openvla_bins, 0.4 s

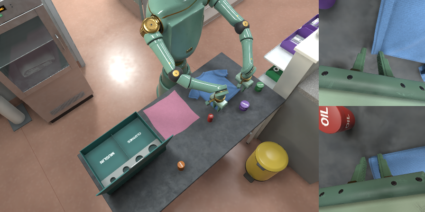R 386 15 1555, 8 51 86, -63 -64 44, 28. L 573 -123 1621, 8 50 86, -62 -65 43, 28. Base. Camera 1398, -8 -50 -86

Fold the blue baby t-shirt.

127 124 121 128 128 128 71 117 100 100 128 128 128 72 128 128 128
